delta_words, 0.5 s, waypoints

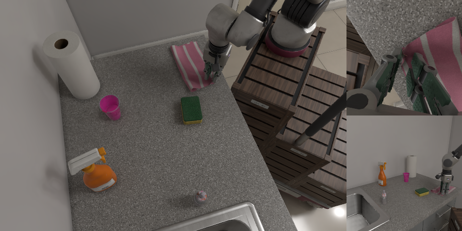R 136 769 582, 0 100 1, -90 0 43, 20. Camera 802, -1 88 47, 100 1 0

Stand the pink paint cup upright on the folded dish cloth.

R left 58 up 42 near 21 tipnear 7 tipleft 3 open 29
